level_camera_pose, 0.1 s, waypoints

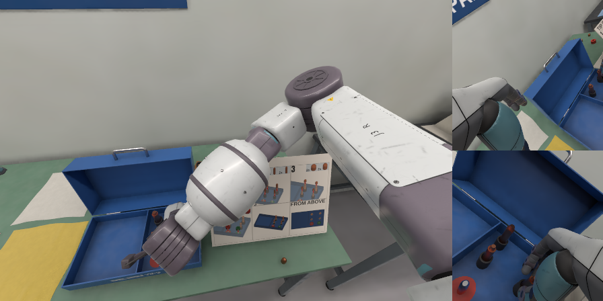R -149 584 246, 3 100 4, -24 -3 97, 22, tips 22 37 153, 30 79 155, 5 79 155. L -553 292 196, -1 100 1, -28 1 -96, 119, tips 22 14 152, 30 -130 154, 6 -130 154. Base. Head -10 42. Camera 649, 0 67 74, 100 0 0
R463646311503600504476497597022t500500500i500500500m500500500 L362573299499600501472501404119t500500500i500500500m500500500 B500500500 E500500

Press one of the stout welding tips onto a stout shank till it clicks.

R463637311503600504476497597022t500498500i500501500m500500499 L362573299499600501473501404119 E503499
